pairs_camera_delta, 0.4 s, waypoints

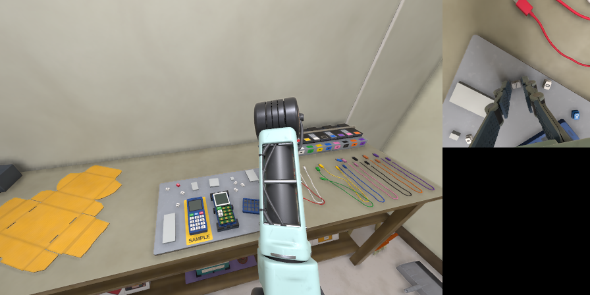R 248 154 870, 0 82 57, 85 30 -43, 24. Base. Camera 660, 0 -82 -57

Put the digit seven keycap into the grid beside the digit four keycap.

position x=-1 y=-1 z=-2 grip=-13 | base forward=+0 left=+0 turn_left=+0.0
